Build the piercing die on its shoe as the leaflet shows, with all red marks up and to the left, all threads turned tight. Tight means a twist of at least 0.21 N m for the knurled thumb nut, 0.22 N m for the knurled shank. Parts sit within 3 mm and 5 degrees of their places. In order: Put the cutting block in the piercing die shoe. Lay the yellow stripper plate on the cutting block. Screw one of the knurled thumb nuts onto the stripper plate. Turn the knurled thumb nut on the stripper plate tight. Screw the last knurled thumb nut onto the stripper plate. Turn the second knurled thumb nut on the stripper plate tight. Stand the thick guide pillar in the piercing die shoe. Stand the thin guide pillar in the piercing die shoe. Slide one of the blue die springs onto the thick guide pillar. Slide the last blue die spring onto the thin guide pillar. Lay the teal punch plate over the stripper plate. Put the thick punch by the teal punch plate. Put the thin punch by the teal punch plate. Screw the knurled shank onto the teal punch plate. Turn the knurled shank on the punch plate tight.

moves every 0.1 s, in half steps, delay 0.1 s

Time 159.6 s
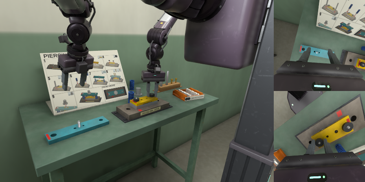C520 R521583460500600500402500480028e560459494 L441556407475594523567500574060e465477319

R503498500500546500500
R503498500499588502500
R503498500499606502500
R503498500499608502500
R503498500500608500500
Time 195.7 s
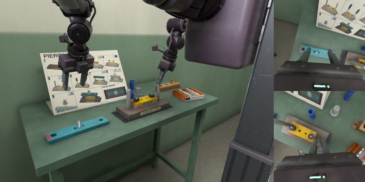C520 R529567468471595512538500592015e590470513 L441556408475594523567500574060e465477319

L503498500
R504500501
R504506501
R503510502
R502510501
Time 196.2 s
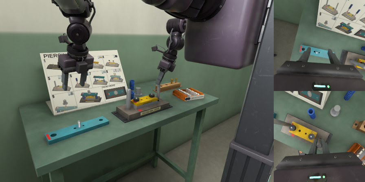C520 R529568468471595512538500592015e590471513 L441556407475594523567500574060e465477319

R503510500
R503510500
R503506500
hold
hold
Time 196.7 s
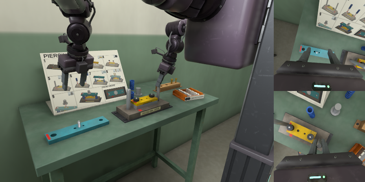C520 R529571468472595512538500592015e590473513 L441556407475594523567500574060e465477319

hold
R503506500
R503516500
R503518500
R503514500
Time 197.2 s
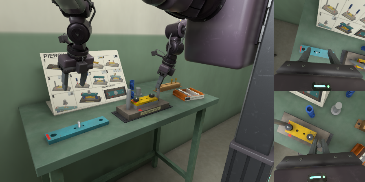C520 R529574468471595512538500592015e589475513 L441556407475594523567499574060e465477319

R503510500
R503508500
R503504500
hold
R503500500
hold
R503500500500500500514
hold
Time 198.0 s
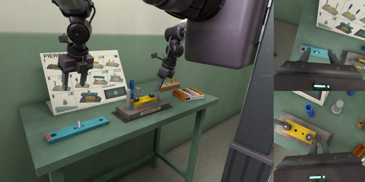C520 R529576468471595512538500592015e589476513 L441556407475594523567499574060e465477319

hold
hold
R503498500
R507484497
R511466495
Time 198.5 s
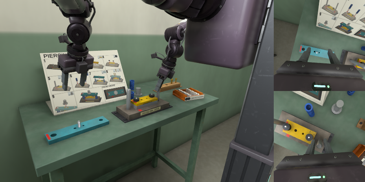C520 R529576468472595512538500592029e589476513 L441556407475594523567500574060e465477319

R516454494
R515450493500500500524e508464499
R492454497
R463464503502500501500
R434488510502500501500
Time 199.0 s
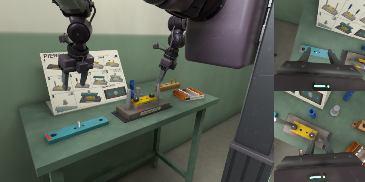C520 R527563467471595512538500592047e589468512 L441556407475594523567500574060e465476319

R412510514500500503500
R406522514
R411526515500498503500
R425532513
R442536513500500503500
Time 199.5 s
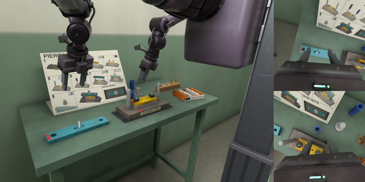C520 R504568471470594512538500593053e577471508 L441556407475594523567500574060e465476319

R464536509
R482530504500500503500e484516491
R495516504e491508496
Re494502498
hold
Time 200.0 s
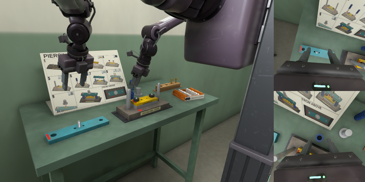C520 R496575472469594513538500593053e570476505 L441556408475594523567499574060e465477319

hold
hold
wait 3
R504498501
hold
hold
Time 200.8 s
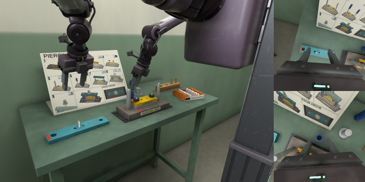C520 R497575473469594513538500593053e571476505 L441556407475594523567499574060e465477319

hold
R499514502502500501494
R493528503
R492536501
R492536504
R492532504
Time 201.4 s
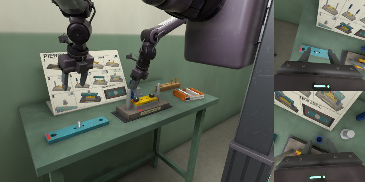C520 R495581473468594514538499593047e569479504 L441556407475594523567499574060e465477319

R495526504
R499514502
hold
hold
R503498500500500500460
R502498501500500500460
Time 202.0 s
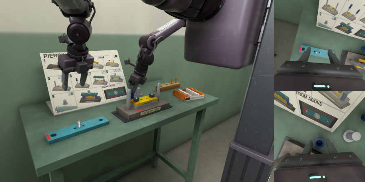C520 R493586474468594513538500593047e567483503 L441556407475594523567500574060e465477319

R502498501499500502460
hold
R504500498500500500500
R503500500500500500467
hold
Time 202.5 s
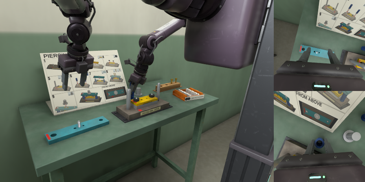C520 R493586474468594513538500593032e567483503 L441556407475594523567500574060e465477319

hold
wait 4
R503482500
R504462498500498500500
R502436487500494500500
R501420471500490500500
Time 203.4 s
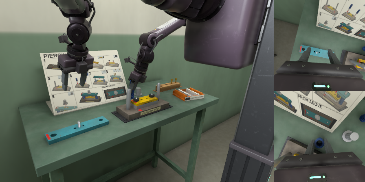C520 R493583474468594513537500593032e568481504 L441556408475594523567499574060e465477319

R500412456500488500500e493450493
R499414443500488500500e484448484
R499422433500488500500
R498430423500488500500
R497436417500488500500
